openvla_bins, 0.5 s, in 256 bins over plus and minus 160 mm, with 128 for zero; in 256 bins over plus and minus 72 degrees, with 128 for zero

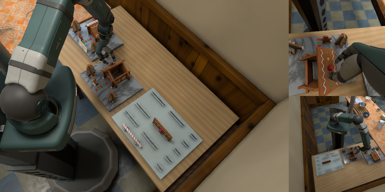R -187 -193 1069, 46 64 61, -88 24 41, 19, tips 15 24 125, 15 73 126, 6 43 74. Base. Camera 998, 8 -45 -89

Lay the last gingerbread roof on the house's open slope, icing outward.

147 134 83 132 155 158 46 128 128 128 128 127 128 128 128 128 128 128 128
